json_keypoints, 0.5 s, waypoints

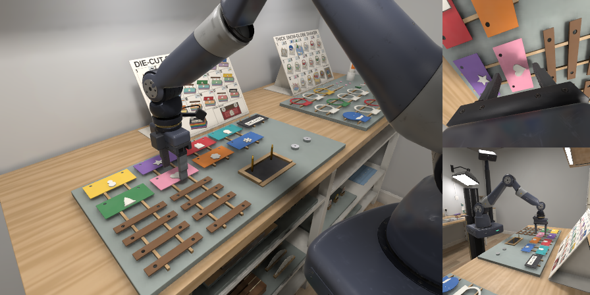R 508 315 46, 0 0 -100, -93 -36 0, 70. Base. Camera -64 402 428, 81 -31 -50, -37 -93 -2
{"arm": {"points": [508.1, 314.5, 165.9, 550.5, 330.5, 46.0, 466.4, 298.6, 45.8]}, "base": [0.0, 0.0, 0.000]}

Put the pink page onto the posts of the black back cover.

{"arm": {"points": [508.5, 314.2, 155.6, 550.9, 330.3, 35.7, 466.8, 298.4, 35.4]}, "base": [-0.1, 0.0, 0.000]}
